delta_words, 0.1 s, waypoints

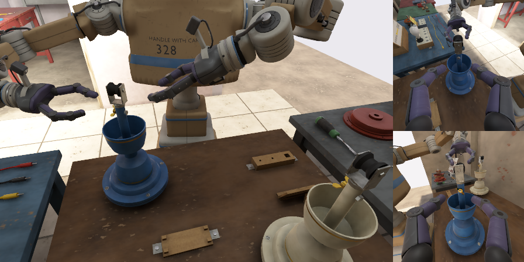R -260 266 454, 99 8 -8, -9 13 -99, 51, tips 0 -34 146, 0 34 146. L -76 212 424, -86 49 13, 15 0 99, 49, tips 0 33 146, 0 -33 147. Base. Camera 1263, 0 61 80, 100 -1 0

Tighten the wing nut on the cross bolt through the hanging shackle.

R left 26 up 6 away 6 tipaway 0 close 1t500500500i500500500 L right 0 cw 1 open 1t500500500i500500500
